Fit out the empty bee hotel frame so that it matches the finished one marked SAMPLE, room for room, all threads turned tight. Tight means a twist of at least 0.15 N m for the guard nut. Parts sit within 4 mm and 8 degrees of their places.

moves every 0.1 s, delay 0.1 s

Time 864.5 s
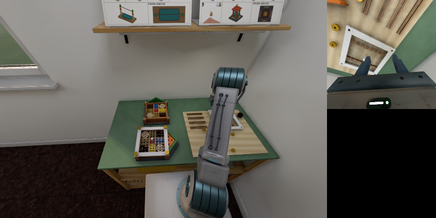C546 R609663405516598510441501581059e559559335

R561504502503500497500
R562505502
R562506502502499498500
R562508502503499497500
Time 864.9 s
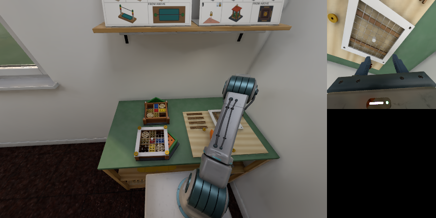C546 R632665406518598513441500581059e570567336

R560510502503500497500
R556512502502500497500
R547515502
R536516501
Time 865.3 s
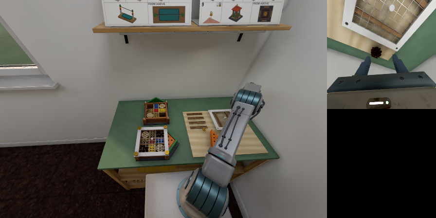C546 R659671406522596516440500580059e588588336

R523516501
R513514501
R505509500
hold
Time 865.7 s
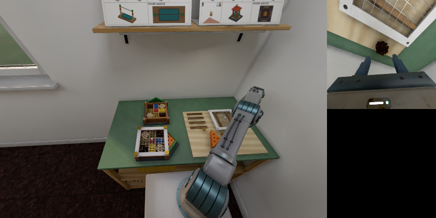C546 R666676406522596516440500580059e593599335

hold
hold
R498505502
R497511503501499499500
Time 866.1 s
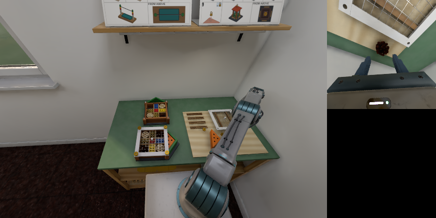C546 R666677406522596516440500580059e593598335

R498515502
R500514501
R500513500
R500511500
